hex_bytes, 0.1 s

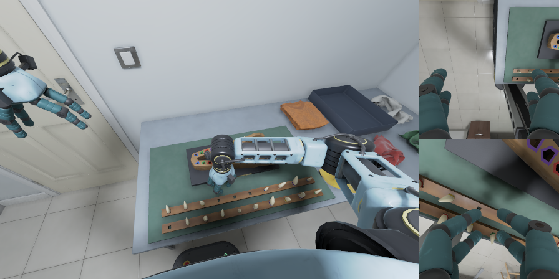R 48 587 237, 5 100 -5, 78 -1 63, 20, tips 18 -18 131, 19 18 131, -19 19 131, -19 -19 131. L -380 281 268, 0 100 0, 98 0 21, 112, tips 19 66 131, 19 -66 131, -19 -66 131, -19 66 131. Base. Head -12 52. Camera 710, 0 79 61, 100 0 0

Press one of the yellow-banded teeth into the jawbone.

83C7707F97E58145C1D208008008008008008008008008008008008008017FC801800800800000800800800800800800800800800800800800800800800800800
